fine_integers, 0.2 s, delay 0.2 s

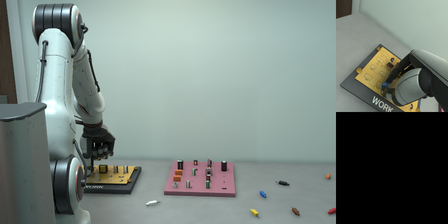R 664 126 66, -12 4 -99, 99 9 -11, 0, tips 31 48 177, 30 82 178, 8 57 91, -14 53 83, -30 54 77. Base. Camera -658 -344 593, 96 14 -23, 13 -99 -3
66422,12630,6556,-20403,-22314,726,0,3093,4839,17688,3006,8184,17762,755,5745,9102,-1371,5349,8333,-3015,5351,7732,0,0,0

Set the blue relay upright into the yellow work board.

66289,12767,6154,-19840,-21489,-1329,57,3167,5441,17533,2971,7734,17620,757,5752,9103,-1424,5362,8347,-2918,5319,7762,3,-5,-2
